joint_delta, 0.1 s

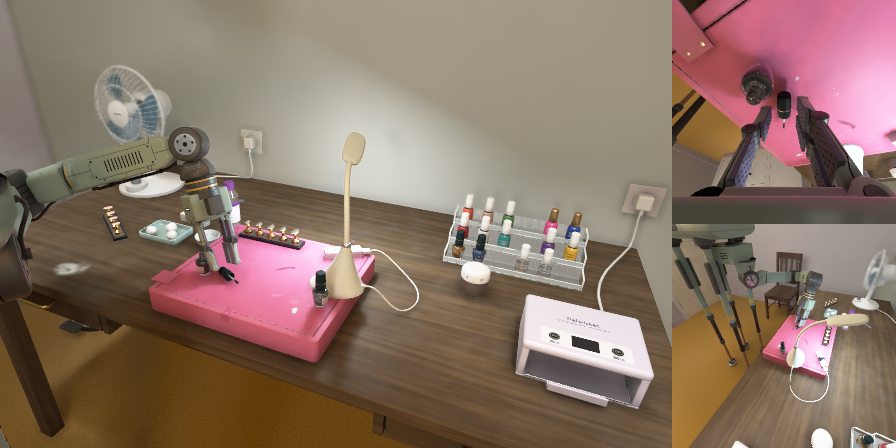R joints -55 82 78 119 75 93 -128, 614 -91 93, -15 -30 -94, 89 -45 0, 32. Torso joints 561. Camera -56 -601 593, 83 31 -45, 36 -93 2

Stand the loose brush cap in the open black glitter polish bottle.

R496491516502516491505500
